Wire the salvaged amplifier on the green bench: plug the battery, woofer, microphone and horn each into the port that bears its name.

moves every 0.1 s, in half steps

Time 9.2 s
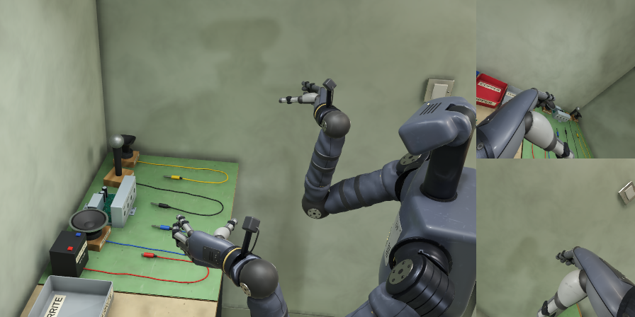C531 R549678636422515561561494579096t515488623i521606624m504606625r487607622l472604602e571752604 L493696503499518598600500501096t515512623i521394624m504394625r487393622l472396602e546764458

hold
B503500505
B511500519
B521501537
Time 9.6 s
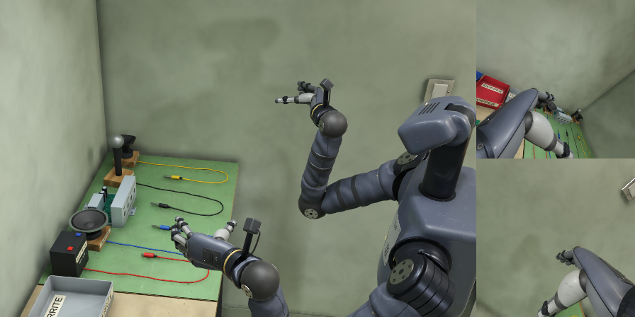C531 R544678634420515558558494581096t515488623i521606624m504606625r487607622l472604602e568752603 L492696499495518598600501505096t515512623i521394624m504394625r487393622l472396602e546764457

R490502498 L492504497 B530501553
R487502495 B535502562
L496502495 B537502565
B535502561
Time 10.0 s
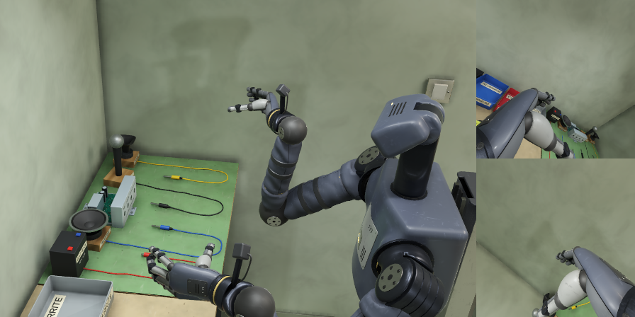C531 R507678618411515543542493590096t515488623i521606624m504606625r487607622l472604602e540752593 L481696476478518596597500523096t515512623i521394624m504394625r487393622l472396602e543764445

B529501549
B520501535
B510500517
R509498505 L507496506
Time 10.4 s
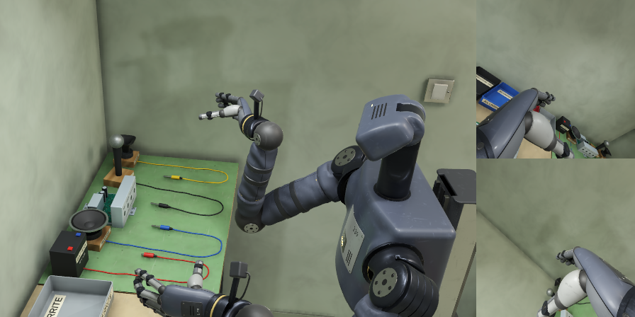C531 R491678607407515535534493594096t515488623i521606624m504606625r487607622l472604602e522752584 L477697464469518594595500531096t515512623i521394624m504394625r487393622l472396602e542764438

hold
hold
hold
hold
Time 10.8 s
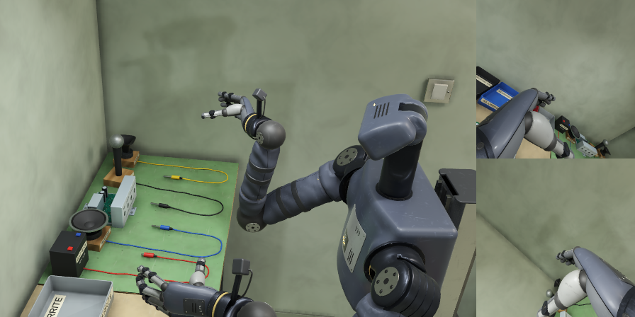C531 R492678608408515535534494594096t515488623i521606624m504606625r487607622l472604602e523752584 L478696465470518594595500531096t515512623i521394624m504394625r487393622l472396602e542764438

R500500500
hold
hold
hold
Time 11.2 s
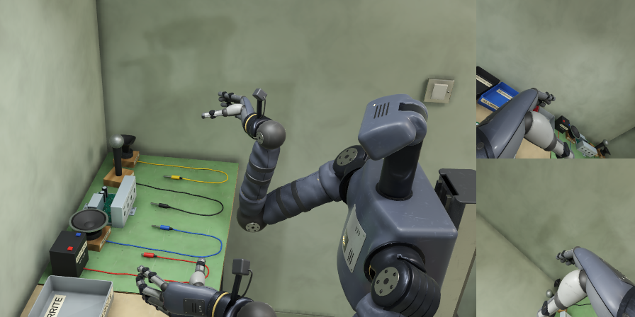C531 R492678609408515535534494594096t515488623i521606624m504606625r487607622l472604602e523752585 L478696465470518594595500531096t515512623i521394624m504394625r487393622l472396602e542764438

hold
hold
Ri498500500m500487500r500495501
Ri496500500m500461491r500472499l501485506
Ri495500500m501444468r501440477l505454502
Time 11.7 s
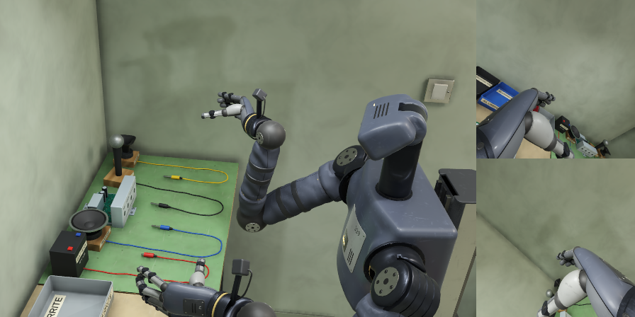C531 R492678609408515535534494594096t515488623i520606624m504598625r487603622l472604602e523752585 L478696465470518594595500531096t515512623i521394624m504394625r487393622l472396602e542764438

Rm502454454r502441452l507437478
Ri498500500m502477460r505466448l506453454
Rm501494479r503492468l504481457
Rr500500492l500499478
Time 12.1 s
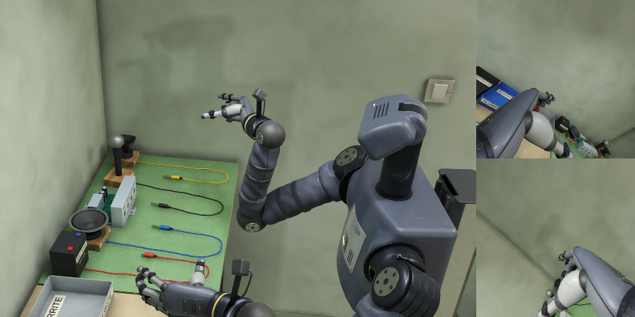C531 R492678609408515535534494594072t515488623i516605624m506544576r490540570l478538567e523752585 L478696465470518594595500531096t515512623i521394624m504394625r487393622l472396602e542764438

Rr500500498l501500496
R498504501499500498500t500506501i500494501r499501497l501501498
R492516502497500495500t500512501i500489501
R481532502496498491500t500513501i500488501r500500498l500501498
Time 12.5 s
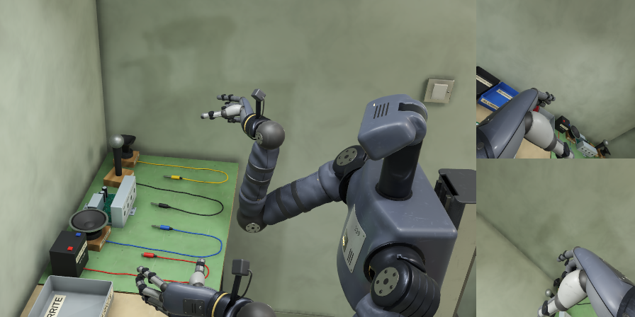C531 R492679609408516535534494594066t515491624i516601625m506544575r490540567l479539561e523752584 L478696465470518594595500531096t515512623i521394624m504394625r487393622l472396602e542764438

R470552503492496484500t500511498i499486493
R462570504488496479500t500511492i500486487
R454582506486496475500t501513483i501487483
R450588506487494473500t500510485i501490489
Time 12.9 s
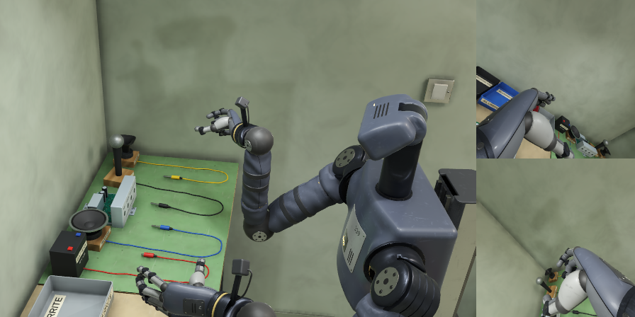C531 R484694609410532530531496595036t516510617i516580613m506544575r490540566l479539560e529759582 L478696465470518594595500531096t515512623i521394624m504394625r487393622l472396602e542764438

R452592505487494471500t500511490i501490495
R455594503486494469500t500511496i501491499e527526492
R463596502484494470500t502510499i501495500e525522493
R469598499484494470500t502509499i501495500e524522491
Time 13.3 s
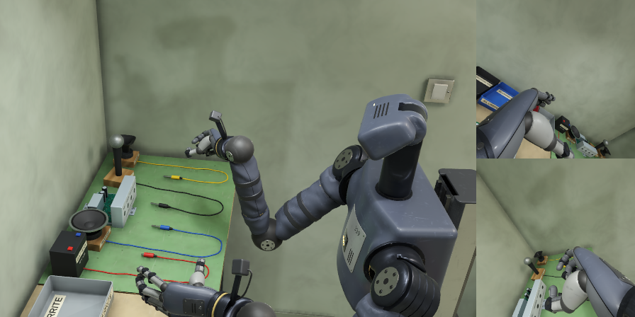C531 R475715610419554522526500597018t517524607i517569608m506544575r490540566l479539560e535765580 L478696465470518594595500531096t515512623i521394624m504394625r487393622l472396602e542764438

R476600496484494470500t500501500i500498499m500500499
R484600494486494469500t500505497i502488495m500500497r500500498l500500498
R491600491485494467500t500499500i500498500m500500499r500501500l501500500
R497602488485494467500t501502500m500500501r500500501l501500500
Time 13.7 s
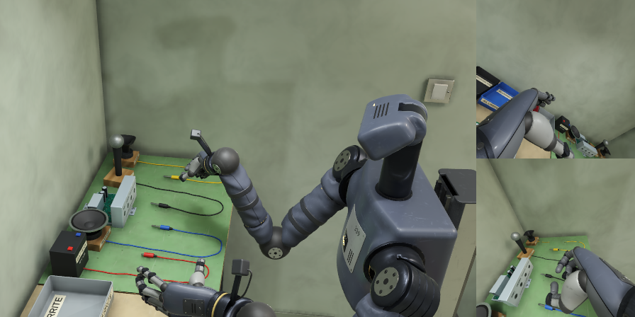C531 R471737608432573512522505597008t517529605i518561605m506544573r490540565l479539559e541770577 L478696465470518594595500531096t515512623i521394624m504394625r487393622l472396602e542764438

R499602489483494468500t501507498i501495499m500500501r499500500l501500500
R498600490485494472500t500500501i500501501m500500501r500500501l500500501e525516493
R491594491489496476500t500499501
R484588494492496484500
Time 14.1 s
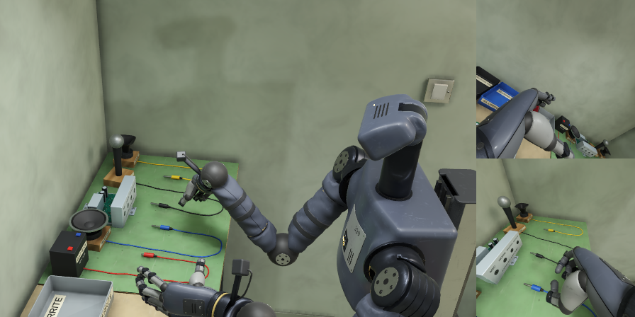C531 R471759606449586501520511597008t518530606i518563607m506543574r490540566l479539560e546773574 L478696465470518594595500531096t515512623i521394624m504394625r487393622l472396602e542764438

R474580497496498491500
R471568498l500500499
R475552498
R484534499
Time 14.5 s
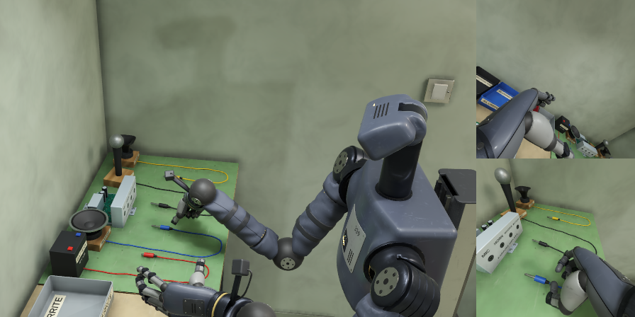C531 R466773605453588499520512597010t518529606i518564608m506543574r490540567l479539560e549775572 L478696465470518594595500531096t515512623i521394624m504394625r487393622l472396602e542764438

R493516499
hold
R500500500
hold
R498502501
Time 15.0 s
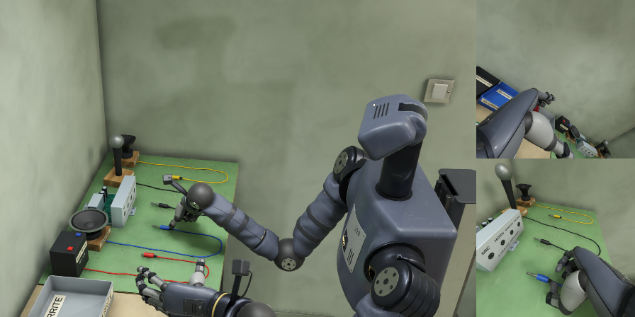C531 R464776605452588499520512597010t518529607i518564608m506543574r490540567l479539559e550775572 L478696465470518594595500531096t515512623i521394624m504394625r487393622l472396602e542764438

R491508500
R485516500
R480524500498498501500
R480526500
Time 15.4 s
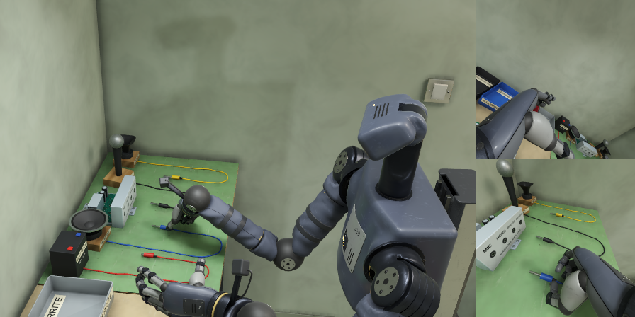C531 R462779605452588499520512597010t518529607i518564608m506543574r490540567l479539559e549775572 L478696465470518594595500531096t515512623i521394624m504394625r487393622l472396602e542764438

R483524501
R489520501
R494516501
R496512500
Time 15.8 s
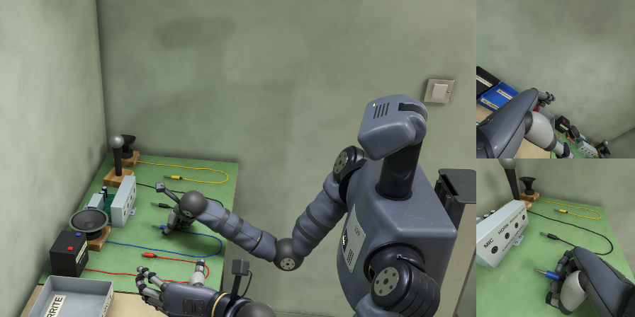C531 R459784605452588498519513597010t518529607i518564608m506543574r490540567l479539559e549775572 L478696465470518594595500531096t515512623i521394624m504394625r487393622l472396602e542764438

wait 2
Ri499501500
hold
Rt500505500i500496501
hold
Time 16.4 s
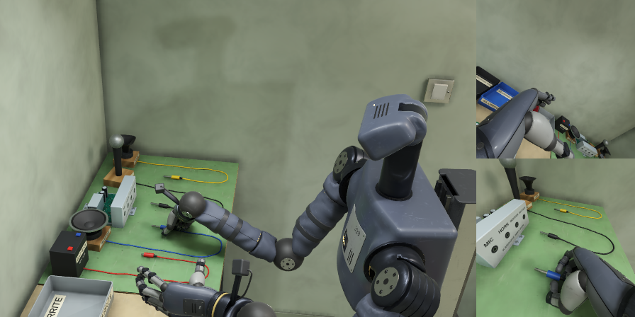C531 R459785605452588498519512597009t518530607i518564607m506543574r490540567l479539559e549775572 L478696465470518594595500531096t515512623i521394624m504394625r487393622l472396602e542764438

hold
R500504500t500502500i501495500
Ri501495500
Rt500498499i500499499
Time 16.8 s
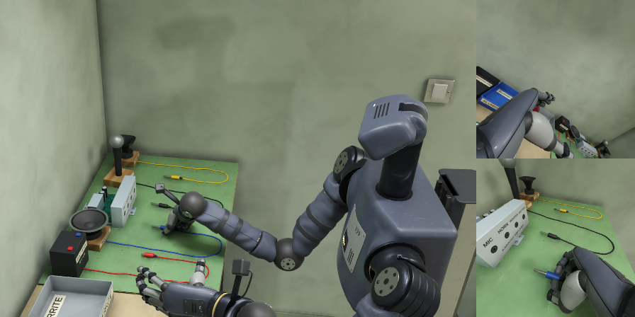C531 R459785605452588498519512597003t518534607i519559608m506543574r490540567l479539559e549775572 L478696465470518594595500531096t515512623i521394624m504394625r487393622l472396602e542764438

Rt500502498i500497498m500500499r500500498l500500499
Rt501507496i501494496m500500497r500500497l500500497
R499496498t501508496l501500497
R500486496t501508496i501493497m500500497r500500497
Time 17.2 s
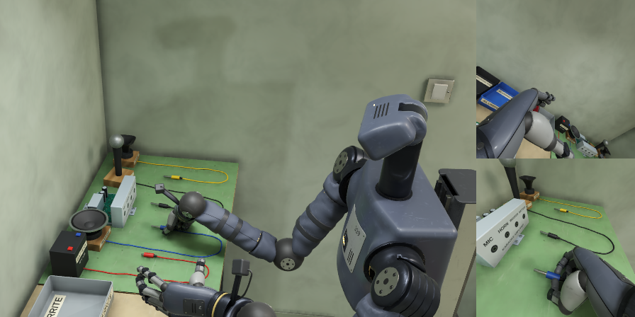C531 R459785605452588498519513597002t518534605i519558607m506544571r490540564l479539557e549775572 L478696465470518594595500531096t515512623i521394624m504394625r487393622l472396602e542764438

R498476486500496500500t500505498i500495498m500500497r500500497l501501498
R498476468500486500500t500501499i500498499m500500497l501500498e500500500
R497486455500478500500m500500497r500500497l500500498
R497500455500478500500m500500497r500500497l500500498
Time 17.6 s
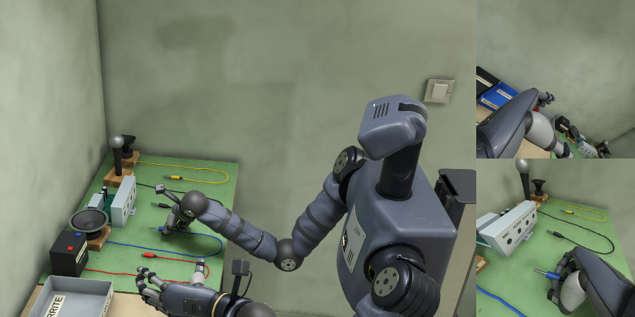C531 R458781598453588493508513599002t518534605i518559607m506544568r491540560l479539554e549775571 L478696465470518594595500531096t515512623i521394624m504394625r487393622l472396602e542764438

R497512464500484500500t500504499i501495499m500500497l500500498
R499520478500492500500m500500497r500501497l500501498
R500520491
R501510497m500501498r499501498
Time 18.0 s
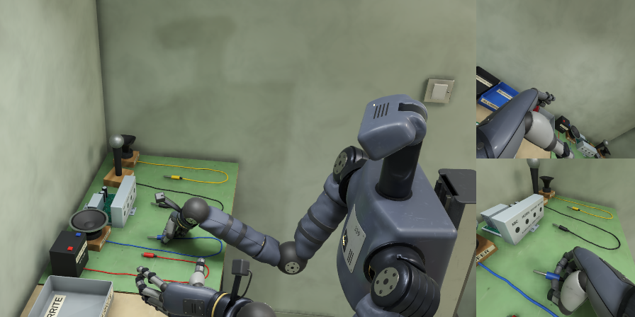C531 R458784593453588490503513599002t518534606i519558608m506544564r491541557l479540552e552776570 L478696465470518594595500531096t515512623i521394624m504394625r487393622l472396602e542764438

hold
Rr499501499l500501499
R500500500
Rt500503499i500497499
Rt500501500i500499500l500499501
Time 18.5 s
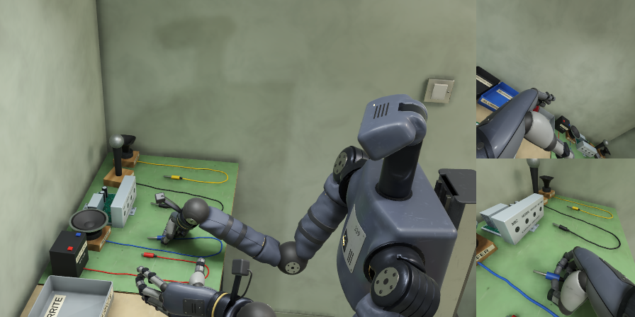C531 R458785593453588490503513599002t518534606i518558608m506545563r490542556l478541551e552776569 L478696465470518594595500531096t515512623i521394624m504394625r487393622l472396602e542764438

Rt500499500i500501500r500499500
Rt500497500i500503500
Rt500496500i500504499
Rt500495500i499506499m500500502r500500502l501500501
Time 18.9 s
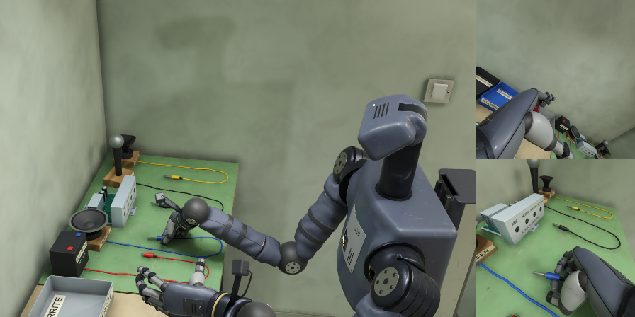C531 R458784593453588490503513599008t518530607i518561608m506545563r490541557l478540552e552776570 L478696465470518594595500531096t515512623i521394624m504394625r487393622l472396602e542764438

Rt500498500m500499505r500500504l500500503
Ri499502500m500498507r500499503l501499503
Rm500499507r500499506
Rm500500505l501498503
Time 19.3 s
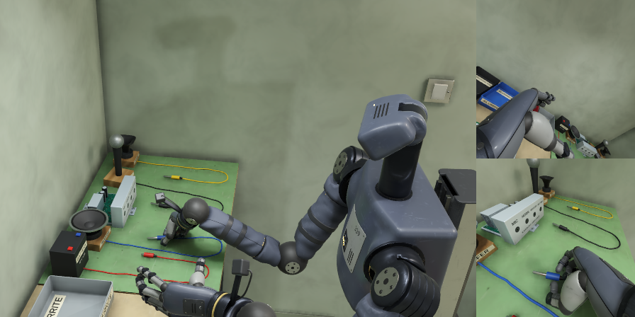C531 R458784593453588490503513599010t518529607i518565608m506543571r490540562l479539555e552776569 L478696465470518594595500531096t515512623i521394624m504394625r487393622l472396602e542764438

Rm500501503r500500504
Rl500500502
R503494501m500500501r500501502l500500502
R505484502m500500501
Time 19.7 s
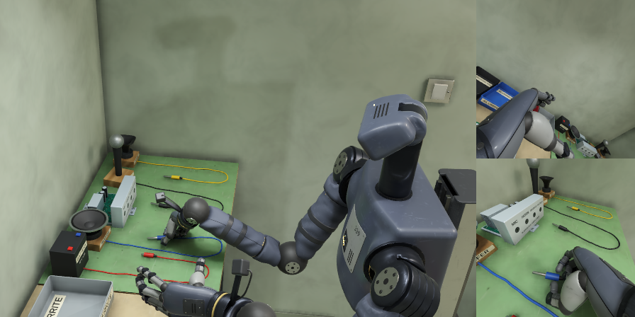C531 R458784593453588490503513599010t518529607i517565608m506543573r490540566l478538558e552776570 L478696465470518594595500531096t515512623i521394624m504394625r487393622l472396602e542764438

R510470507l501500502
R517452517
R519448535500504500500
R511468567500512500500l500501500
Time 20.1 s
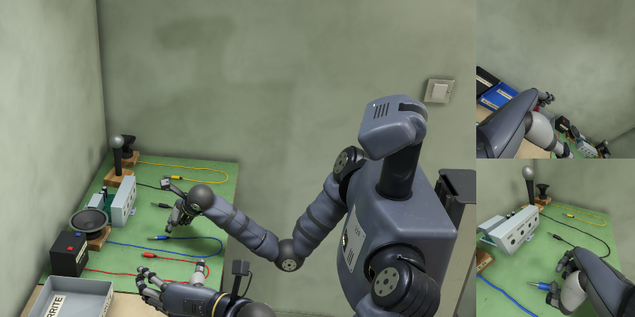C531 R461774599453588491505513599010t518529606i517565608m506543574r490541566l479538560e550775571 L478696465470518594595500531096t515512623i521394624m504394625r487393622l472396602e542764438

R502492594500520500500
R496504605500522500500
R494508602500520500500e483486545
R494506591500518500500e485486544
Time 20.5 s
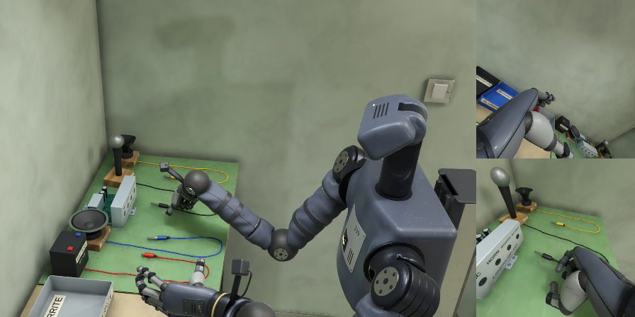C531 R460775621452588498520513597010t518529606i517565608m506543574r490541566l479539559e546773579 L478696465470518594595500531096t515512623i521394624m504394625r487393622l472396602e542764438

R496504577500516500500
R498504558500512500500
R498502538502508499500
R499502518
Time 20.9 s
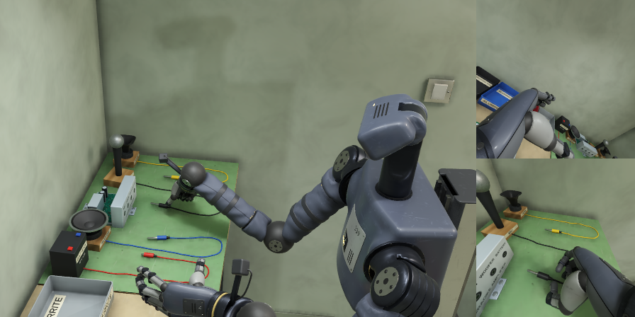C531 R460776631452588502527513595010t518529606i517565608m506543574r490541566l479539559e543770585 L478696465470518594595500531096t515512623i521394624m504394625r487393622l472396602e542764438

hold
hold
R494508501
R486516502501500502500
R479524503
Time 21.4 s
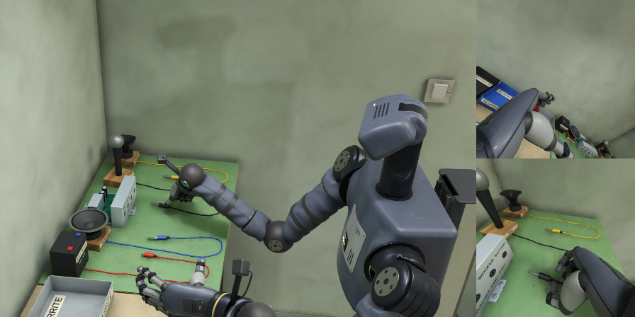C531 R459777632452588503528512595010t518529606i517565608m506543574r490541566l479539559e543770585 L478696465470518594595500531096t515512623i521394624m504394625r487393622l472396602e542764438

R479526503
R482524504
R486522504
R493520503
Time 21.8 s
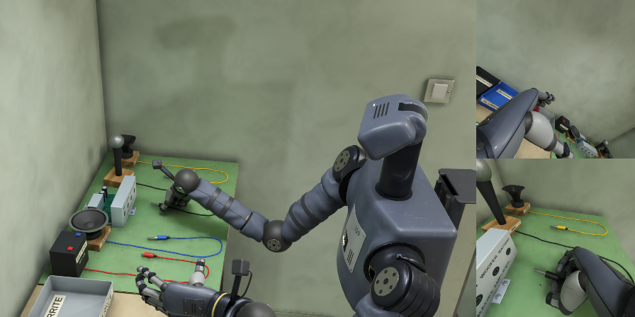C531 R454783633452588503528512595010t518529606i517565608m506543574r490541566l479539559e542770585 L478696465470518594595500531096t515512623i521394624m504394625r487393622l472396602e542764438

R496514502
R498508501
hold
hold
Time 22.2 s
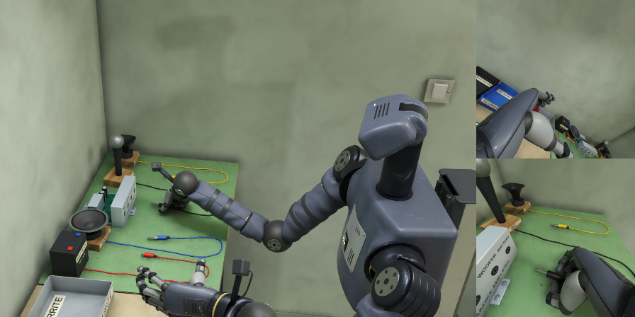C531 R454785633452588503528512595010t518529606i518564607m506543574r490541566l479539559e542770585 L478696465470518594595500531096t515512623i521394624m504394625r487393622l472396602e542764438

hold
Rt500505500i501496501
hold
Ri501495500
Rt500502500i500495500
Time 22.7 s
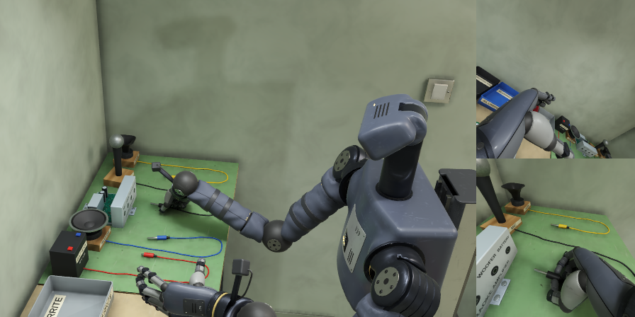C531 R454785633452588503528512595003t518533607i519560608m506543574r490541566l479539559e542770585 L478696465470518594595500531096t515512623i521394624m504394625r487393622l472396602e542764438

Rt500502500i500495500
Rt500499499i500499499
Rt501503497i501496497m500500498r500500497l500500498
Rt501508495i501493495m500500497
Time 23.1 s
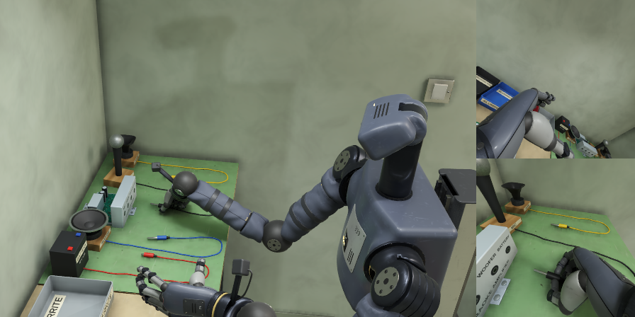C531 R454785633452588503528512595002t518533606i519558607m506544573r490541565l478539558e542770585 L478696465470518594595500531096t515512623i521394624m504394625r487393622l472396602e542764438

R499494498t501505497i501496498m500500497r500500497l501500497
R499482494t500503499i500497499m500500497r500500497
R497464484m500500497r500500497l501501498
R495446471502498499500i500496499m500500497r500500497l501501498
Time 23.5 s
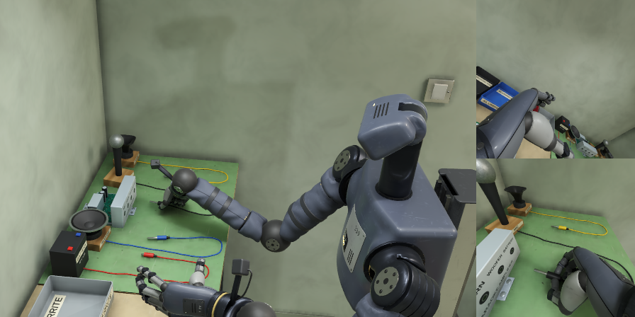C531 R453780631452588503527512595002t518534606i518558607m506544569r490541561l479540556e541769584 L478696465470518594595500531096t515512623i521394624m504394625r487393622l472396602e542764438

R494448450506492499500m500500497r500500497l500500498
R498470424514482496500t500504499i501495499m500500497l500500498e508510479
R494494412515478495500t500504498i501495498m500500497r500501497l500500498e518516476
R487506420514482496500m500500497l500501498
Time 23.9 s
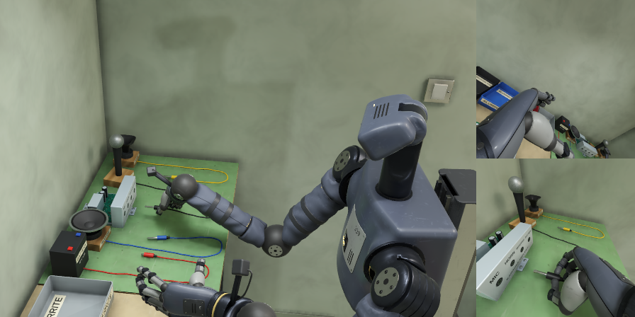C531 R452775615454588505516503599002t517534606i519558608m507544565r490541558l479540553e541770580 L478696465470518594595500531096t515512623i521394624m504394625r487393622l472396602e542764438

R478508442508488498500m500501498r500501498l500501498
R468510469504494498500m500501498r500501498
R471506489l500501499
R484504499r499501499
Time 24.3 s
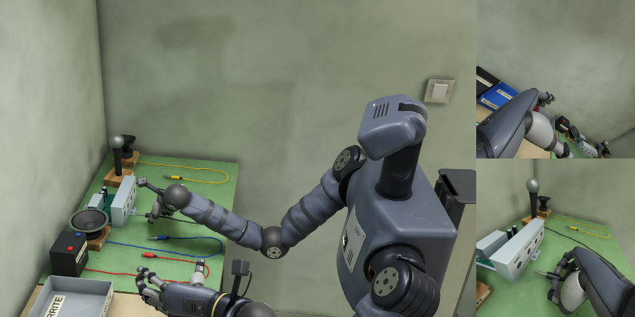C531 R447776609454589506512499599002t517534606i519558608m507545563r490542556l478541551e539769577 L478696465470518594595500531096t515512623i521394624m504394625r487393622l472396602e542764438

hold
hold
hold
hold
R490500502500502500500
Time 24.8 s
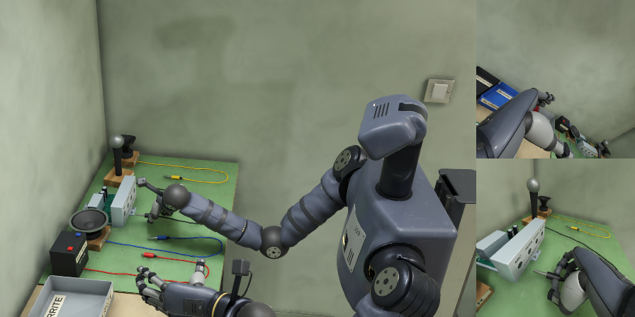C531 R446776609454589506512500599002t517534606i519558608m507545563r490542556l478542551e539768577 L478696465470518594595500531096t515512623i521394624m504394625r487393622l472396602e542764438

R480498505500506500500
R473498504
R472500502
R477500502
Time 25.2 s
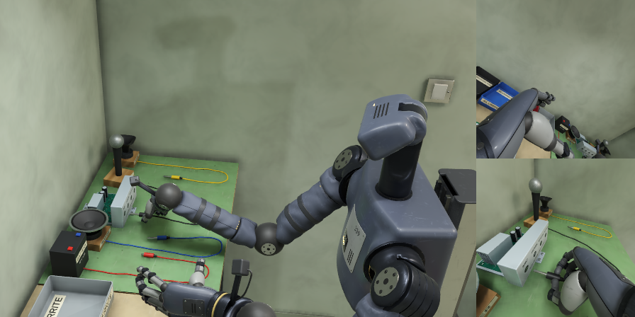C531 R441776610454589507515500599002t518534606i519558608m507545563r490542556l478542551e534765576 L478696465470518594595500531096t515512623i521394624m504394625r487393622l472396602e542764438

R481498502
R486498502
R487500501
R487500501
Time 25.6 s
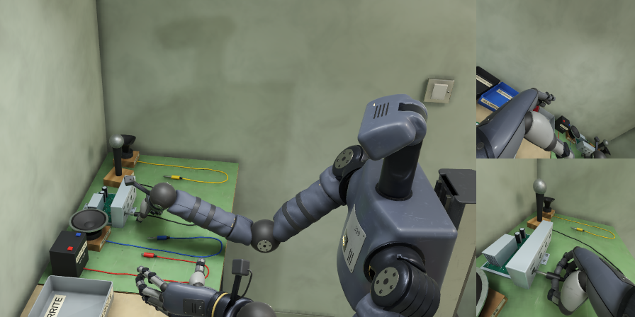C531 R438777611455589507515500599002t517534606i519558608m507545563r490542556l478542551e532763576 L478696465470518594595500531096t515512623i521394624m504394625r487393622l472396602e542764438

R489498501
hold
hold
Rt501503499r500501500
hold
